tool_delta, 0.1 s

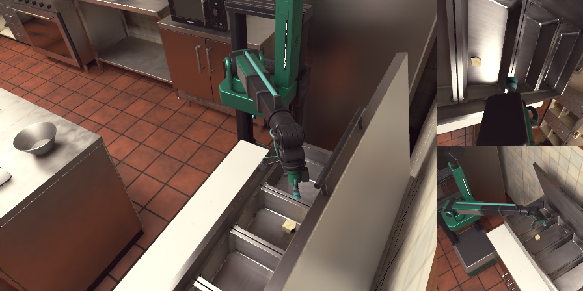R 151 841 607, 8 89 -45, -11 -44 -89, 40. Camera 1121, -7 70 71, 99 10 0

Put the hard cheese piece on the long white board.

R492459542510495507500
